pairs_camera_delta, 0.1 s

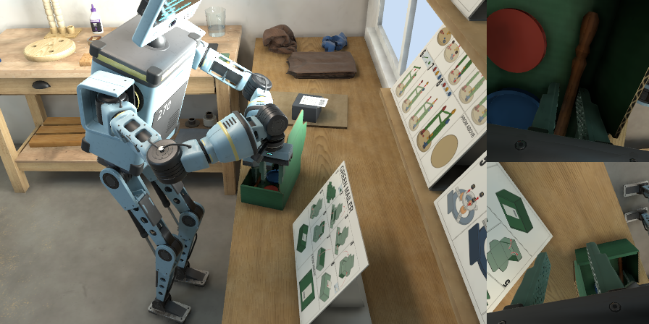R 87 46 1478, 4 78 62, -94 -19 29, 44. L 59 68 1827, 3 82 58, -94 -18 29, 21. Base. Camera 1938, -4 -81 -58

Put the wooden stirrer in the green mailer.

R: position x=+0 y=+0 z=+0 | L: position x=+0 y=+0 z=+1 grip=+7 | base forward=+0 left=+0 turn_left=+0.0
